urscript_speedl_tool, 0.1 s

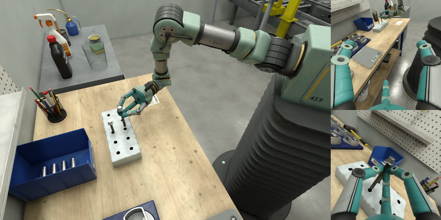R -167 531 483, -63 4 -78, -78 -1 63, 4, tips 0 -15 146, 5 5 145, -7 5 144. L 438 437 74, -75 35 56, 45 -34 82, 142, tips 0 82 147, 71 -41 147, -71 -41 147. Camera 672, 0 73 68, 100 0 0

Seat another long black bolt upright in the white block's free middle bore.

speedl(in_tool([-0.025, 0.002, -0.001, 0.00, 0.04, -0.01]), a=5) # right
rq_move(255) # right
set_thumb([0.000, 0.000, 0.000]) # right
set_index([0.000, 0.000, 0.000]) # right
set_middle([0.000, 0.000, 0.000]) # right
speedl(in_tool([0.000, 0.000, 0.000, 0.00, 0.00, 0.00]), a=5) # left
rq_move(0) # left
set_thumb([0.000, 0.000, 0.000]) # left
set_index([0.000, 0.000, 0.000]) # left
set_middle([0.000, 0.000, 0.000]) # left
